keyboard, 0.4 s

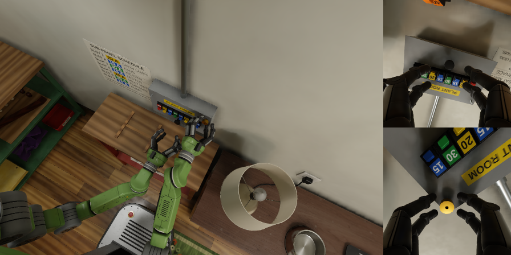R 89 809 362, 45 0 89, -72 -59 36, 38, tips 18 -27 147, 18 27 147, -18 27 146, -18 -27 147. L -60 939 347, 48 -3 87, -84 25 48, 63, tips 18 40 146, 18 -39 146, -18 -40 146, -18 40 147. Base. Camera 1972, 4 92 39, 100 -4 0

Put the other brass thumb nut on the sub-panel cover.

L> d3 f7 s3 k12 e1 l11
